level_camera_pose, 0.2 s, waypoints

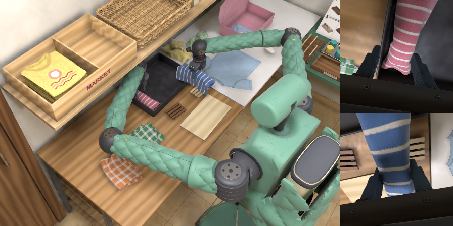R 208 1513 1442, 0 100 0, 61 0 79, 43. L -118 1561 1340, 0 100 0, 61 0 79, 53. Base. Camera 2474, 3 80 61, 100 -4 0
R552878611500600500561500579043 L471890585500600500561500579053 B500500500

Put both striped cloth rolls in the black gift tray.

R547877613500600500561500579040 L467889573500600500564500577053 B500500499
